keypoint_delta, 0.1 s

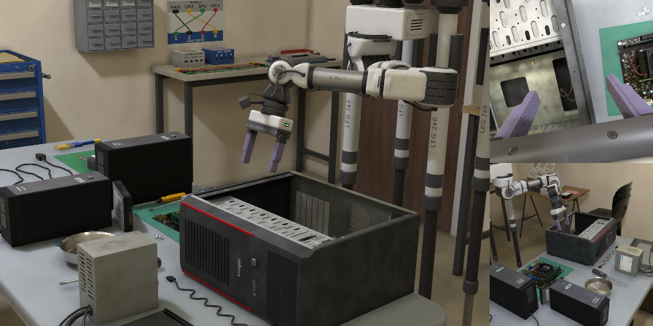R 42 495 1697, -25 95 -21, -64 0 77, 90. Base. Camera 731, 0 28 96, 100 -1 0

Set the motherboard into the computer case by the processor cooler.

R464500544495501504502499498 B500500500
